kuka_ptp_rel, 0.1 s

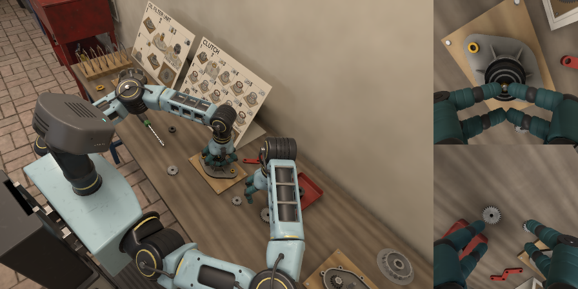R joints 144 70 -121 112 -67 103 97, 396 -318 140, 0 0 -100, -55 84 0, 55, tips 18 -36 131, 19 35 131, -19 35 131, -19 -35 131. L joints 107 -6 -96 67 -71 90 34, 448 -105 63, 0 0 -100, 78 -63 0, 6, tips 19 10 109, 19 -12 109, -19 -7 109, -19 8 109. Torso joints 569. Base. Camera -21 -451 850, 51 40 -76, 66 -75 5

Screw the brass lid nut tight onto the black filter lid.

L: PTP_REL {A1 -0.05, A2 -0.08, A3 0.03, A4 -0.09, A5 -0.05, A6 0.09, A7 -0.77}
L: GRIP(2.7)
L: SET_thumb({thumb_x 0.0, thumb_y -2.4, thumb_z -1.2})
L: SET_index({index_x 0.0, index_y 2.5, index_z -1.5})
L: SET_middle({middle_x 0.0, middle_y -0.4, middle_z -2.0})
L: SET_ring({ring_x 0.0, ring_y 0.0, ring_z -1.6})
